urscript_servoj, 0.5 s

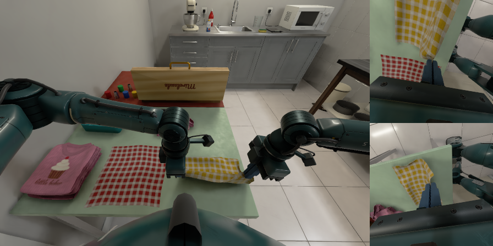R joints 91 66 -105 132 -94 68 -25, 330 -200 928, 1 21 -98, -100 1 0, 2. L joints 88 21 -99 116 84 -82 6, 336 21 928, 0 -1 -100, -100 1 0, 2. Torso joints 416. Base. Head 0 43. Camera 112 0 1349, 73 0 -68, 0 -100 0
servoj([1.5915, 1.1594, -1.8298, 2.3001, -1.6391, 1.1896, -0.4323]) # right
rq_move(252) # right
servoj([1.5430, 0.3588, -1.7298, 2.0286, 1.4680, -1.4259, 0.0996]) # left
rq_move(251) # left
set_torso([0.416])
set_base([0.000, 0.000, 0.0000])
set_head([-0.0013, 0.7517])

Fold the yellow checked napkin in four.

servoj([1.5608, 1.1853, -1.8488, 2.3531, -1.6966, 1.1720, -0.3961]) # right
rq_move(255) # right
servoj([1.5208, 0.3533, -1.7498, 2.0770, 1.4313, -1.4177, 0.1583]) # left
rq_move(253) # left
set_base([0.000, 0.000, -0.0001])
